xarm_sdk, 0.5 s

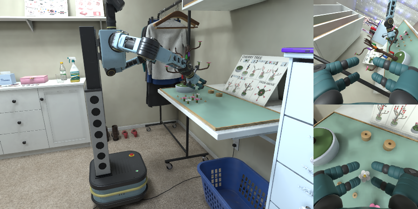R 561 -275 893, 63 33 -70, 46 -89 0, 21, tips 19 -19 109, 19 18 109, -19 18 109, -19 -18 109. L 423 198 1098, 42 -89 17, -32 -32 -89, 24, tips 18 20 109, 19 -20 109, -19 -20 109, -19 20 109. Base. Camera -69 -1425 1168, 27 92 -29, 96 -29 -3
right.set_servo_cartesian([561.4, -275.2, 893.4, -179.8, -45.6, 27.5])
right.set_gripper_position(156)
right.move_thumb(18.6, -18.5, 109.2)
right.move_index(18.6, 18.2, 109.5)
right.move_middle(-18.6, 18.5, 108.7)
right.move_ring(-18.6, -18.5, 108.8)
left.set_servo_cartesian([422.5, 198.1, 1097.6, -79.1, -24.8, -159.6])
left.set_gripper_position(180)
left.move_thumb(18.5, 20.2, 109.1)
left.move_index(18.6, -19.7, 108.6)
left.move_middle(-18.6, -20.2, 108.8)
left.move_ring(-18.6, 20.1, 109.1)
base.move(0.0, 0.0, 0.0)

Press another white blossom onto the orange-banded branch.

right.set_servo_cartesian([551.2, -279.9, 876.1, -179.9, -45.4, 27.8])
right.move_thumb(18.6, -19.0, 109.1)
right.move_index(18.6, 18.2, 109.4)
right.move_middle(-18.6, 18.5, 108.6)
right.move_ring(-18.6, -18.4, 108.9)
left.set_servo_cartesian([422.7, 198.2, 1097.5, -79.1, -24.8, -159.6])
left.set_gripper_position(182)
left.move_thumb(18.5, 20.3, 109.1)
left.move_index(18.6, -19.9, 108.7)
left.move_middle(-18.6, -19.6, 108.9)
left.move_ring(-18.6, 20.3, 109.2)
